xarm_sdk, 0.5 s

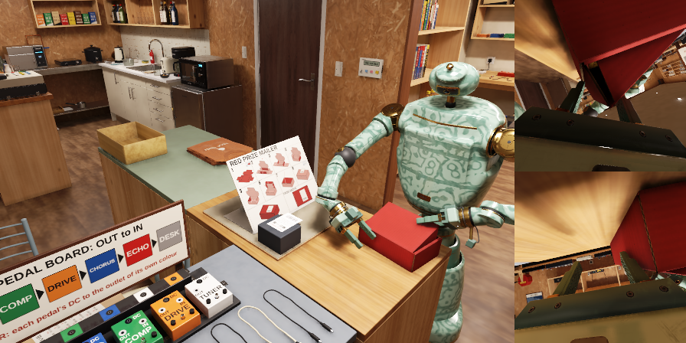R 598 45 61, -7 87 -48, -100 -8 0, 70. L 414 144 109, 32 -84 -44, 81 0 58, 55. Base. Camera 1517 671 814, -54 -74 -42, -80 60 -2
right.set_servo_cartesian([597.6, 44.6, 61.1, 179.6, 61.0, -85.9])
right.set_gripper_position(543)
left.set_servo_cartesian([414.3, 144.5, 109.4, 127.4, 43.0, 48.6])
left.set_gripper_position(428)
base.move(0.0, 0.0, 0.0)

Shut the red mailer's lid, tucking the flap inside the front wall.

right.set_servo_cartesian([597.6, 44.6, 61.0, 179.6, 61.0, -85.9])
left.set_servo_cartesian([408.2, 148.7, 105.1, 155.6, 54.2, 68.6])
left.set_gripper_position(426)
base.move(0.0, 0.1, 0.0)
